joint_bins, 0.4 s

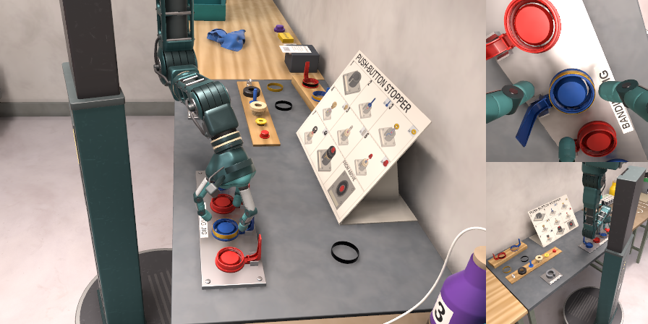R joints 91 -6 110 13 -66 160, 97 -331 864, 0 -1 -100, -30 95 -1, 73, tips 0 -45 152, 38 22 152, -39 23 152. Torso joints 774. Base. Camera -190 -1035 1486, 34 77 -54, 93 -37 5

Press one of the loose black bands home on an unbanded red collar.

90 158 120 121 107 142 128 128 128 128 129 128 129 128 128 128 128 128 128 128
